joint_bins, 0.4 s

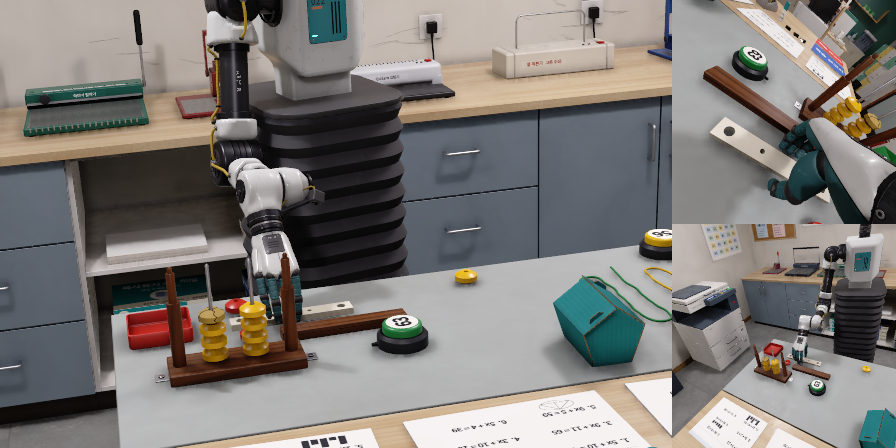R joints 8 8 93 3 -63 13, 496 -290 820, 1 5 -100, 98 -19 0, 46, tips 15 16 124, 21 77 126, 3 77 126, -13 77 122, -27 79 110. Torso joints 412. Base. Camera 2218 -930 1590, -87 37 -32, 41 91 -6

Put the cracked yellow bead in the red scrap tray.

130 129 138 129 116 129 121 128 129 128 128 128 128 128 128 128 128 128 128 128 128 128 128 128 128 128
